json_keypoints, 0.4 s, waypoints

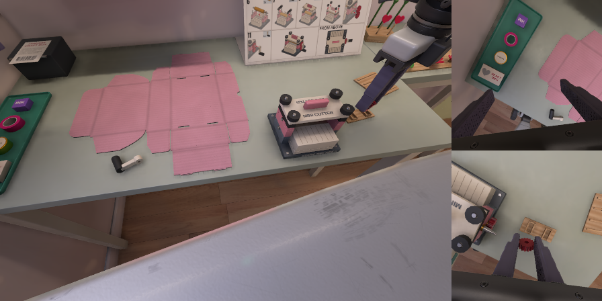R 348 -459 71, 1 -5 -100, 21 -98 5, 28. L 550 300 218, 0 0 -100, 50 -87 0, 128. Base. Head -19 57. Camera 136 -23 390, 51 -18 -84, -33 -94 0
{"right": {"points": [346.9, -453.6, 191.2, 343.0, -436.0, 70.2, 352.9, -482.6, 72.5]}, "left": {"points": [550.0, 300.1, 338.2, 586.9, 235.8, 218.2, 513.1, 364.2, 218.1]}, "base": [0.0, 0.0, 0.000], "head": [-0.340, 0.995]}

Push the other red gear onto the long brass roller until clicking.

{"right": {"points": [342.9, -463.3, 191.5, 350.4, -449.4, 72.1, 340.8, -467.0, 71.1]}, "left": {"points": [550.1, 300.2, 338.0, 586.9, 236.0, 218.1, 513.1, 364.3, 218.0]}, "base": [0.0, -0.2, -0.001]}
